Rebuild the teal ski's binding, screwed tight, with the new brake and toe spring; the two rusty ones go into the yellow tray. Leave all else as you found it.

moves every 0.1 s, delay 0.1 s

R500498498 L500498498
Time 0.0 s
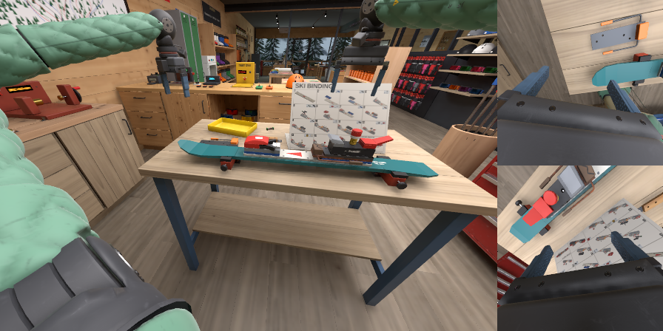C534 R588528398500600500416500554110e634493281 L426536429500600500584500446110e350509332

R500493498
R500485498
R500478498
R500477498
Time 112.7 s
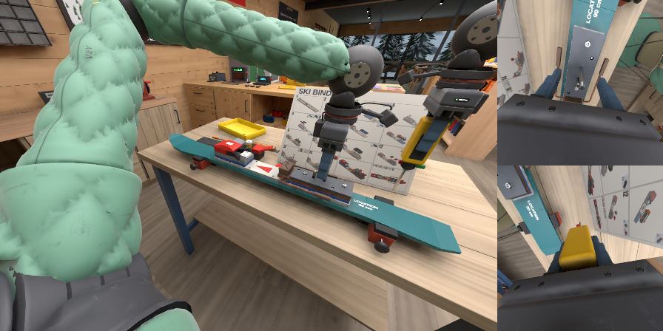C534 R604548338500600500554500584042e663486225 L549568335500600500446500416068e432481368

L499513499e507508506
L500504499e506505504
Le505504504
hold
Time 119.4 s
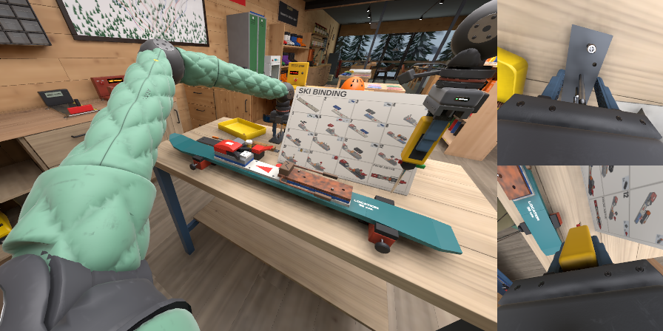C534 R604548337500600500554500584042e663486225 L541592450500600500584500446055e437505382

hold
hold
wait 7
L500497498
hold
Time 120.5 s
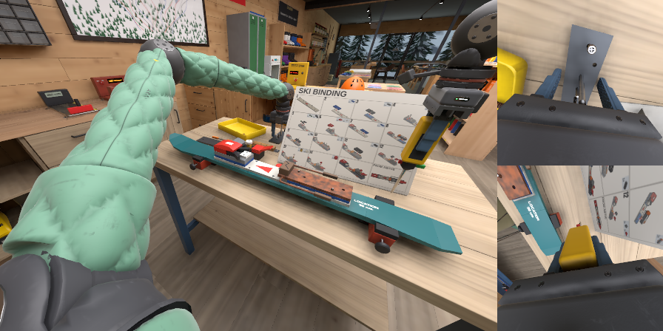C534 R604548337500600500554500584042e663486225 L541592450500600500584500446068e437505382

hold
hold
L500488499
L500475499
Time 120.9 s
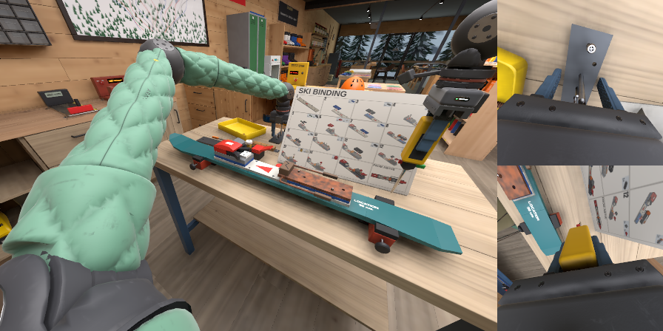C534 R604548337500600500554500584042e663486225 L541591450500600500584500446068e437504381

L500458498
L500446498
L501441498
L500440499
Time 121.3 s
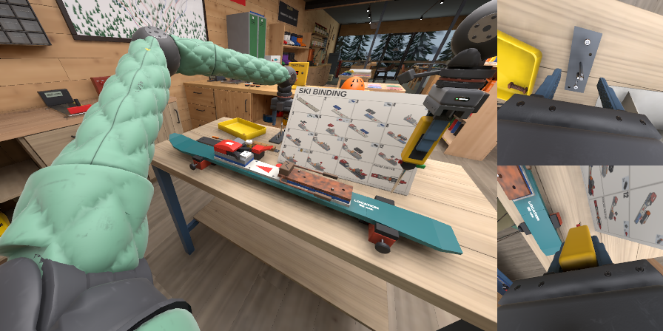C534 R604548337500600500554500584042e663486225 L541570450501600500584500446068e437497378

L500440499
L501439498500500500497
L501441495500501501500
L500440491500503501500
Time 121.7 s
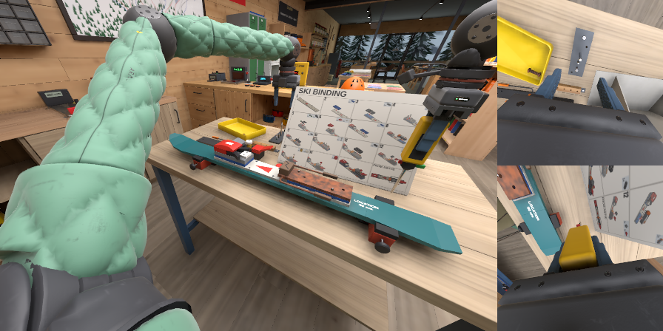C534 R604548337500600500554500584042e663486225 L541545450500600500584500446065e438488373

L500442482500506500500e508488493
L500446473500510500500
L500456463500515500500
L501465453500518500500
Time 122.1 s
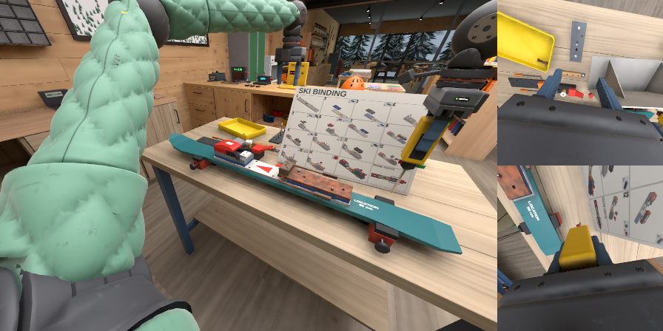C534 R604548337500600500554500584042e663486225 L541523439500600500575500434065e436480368

L500478446500521500500
L501488442500523500500
L500500441500524500500
L501508442499523500500
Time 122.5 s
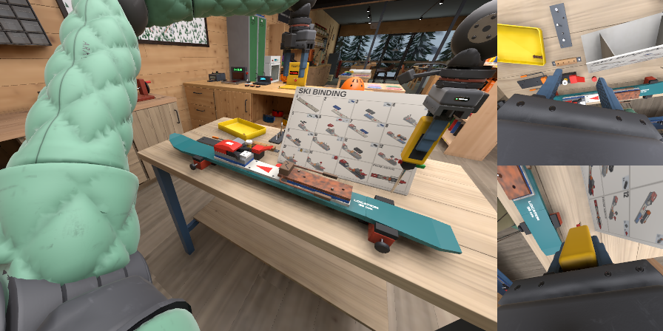C534 R604548337500600500554500584042e663486225 L542518416500600501550501413065e426477363

L501514442499523500500e488507503
L501517444499522501500e491509505
L500520444499522501500e492509505
L501523445499521500500e495509505
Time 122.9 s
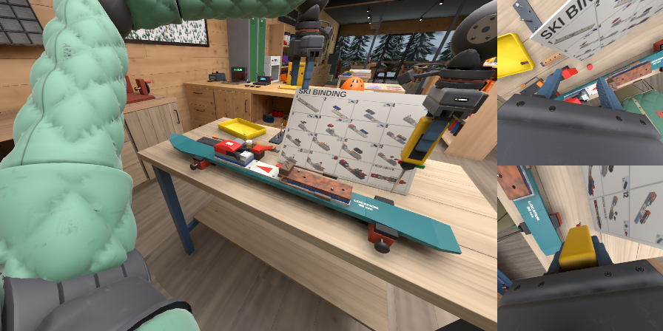C534 R604548338500600500554500584042e663486226 L542525392500600501519501402065e419479363

L501525445499521500500e497510506
L501528447499521500500e500510507
L501530449499520500500e502509508
L500532449499520500500e505510509
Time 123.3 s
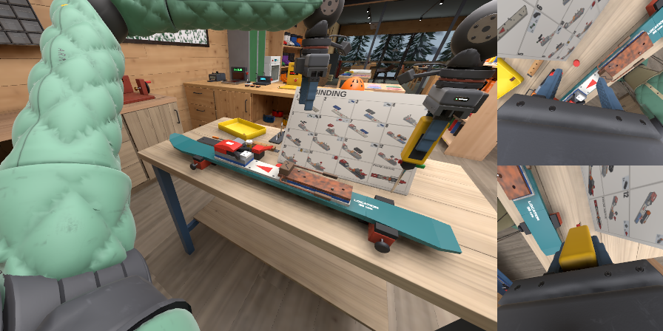C534 R604548338500600500554500584042e663486226 L542537370500600500488500401065e416481364

L501533452500519500500e507510510
L501535454500518500500
L501537455499518500500
L500539457499517500500
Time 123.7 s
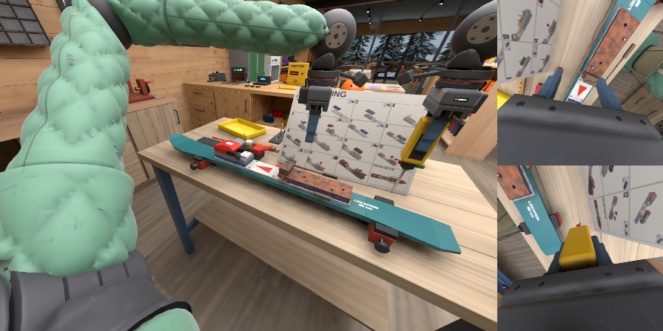C534 R604548338500600500554500584042e663486226 L543553351500600501461501408065e419484367

L500543463499514500500e517514514
L500542473499510500500e517516515
L500533485499506499500e514514512
L499523494e508511509
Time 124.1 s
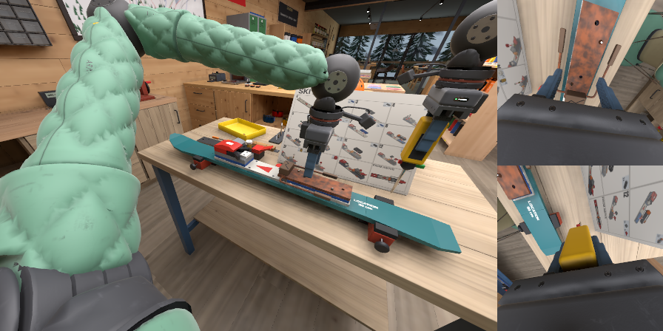C534 R604548338500600500554500584042e663486226 L543570339500600500447500415065e424488371

L499513498e507508506
L499509499500500500500e506507505
Le505505504
hold
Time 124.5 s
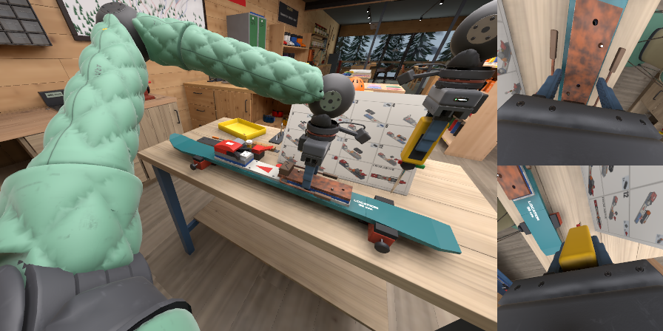C534 R604548338500600500554500584042e663486226 L543575339500600500446500416065e425490372

L500499499
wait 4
L499499499
hold
hold
hold
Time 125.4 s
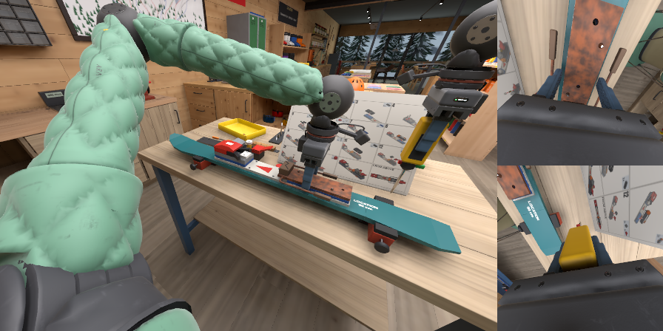C534 R604548338500600500554500584042e663486226 L543575339500600500447500415065e425490372

L500499500500500500460
L500499500500500500460
L499499499500500500460
L500499499501500500490
L500498499501500500490
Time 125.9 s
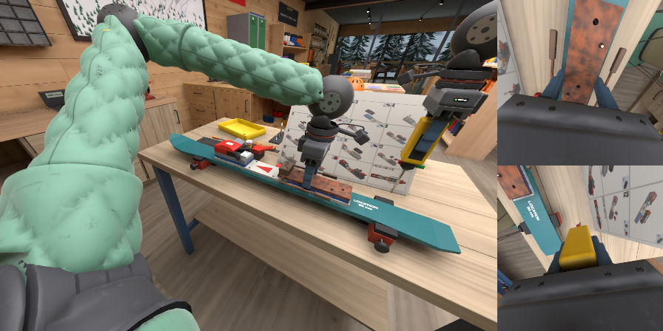C534 R604548338500600500554500584042e663486226 L543575339500600500447500415055e425490372

L500499499500500500490
hold
hold
hold
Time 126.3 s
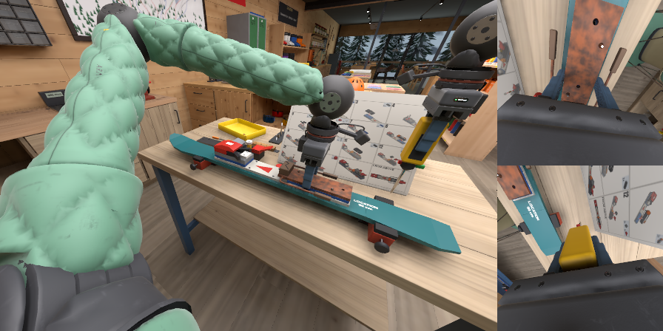C534 R604548338500600500554500584042e663486226 L543575339500600500447500416055e425490372

hold
L499496499
L499492499
L499487499
L499482501
L495472510e490501498
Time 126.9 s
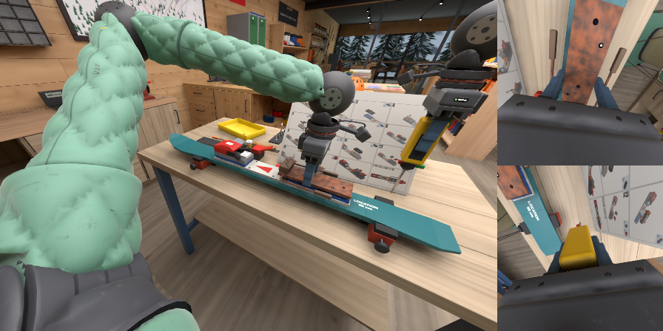C534 R604548338500600500554500584042e663486226 L543572339500600500447500415055e424488371

L491463521501501500500e482504498
L486463532500502500500
L482466541500503500500
L481470544
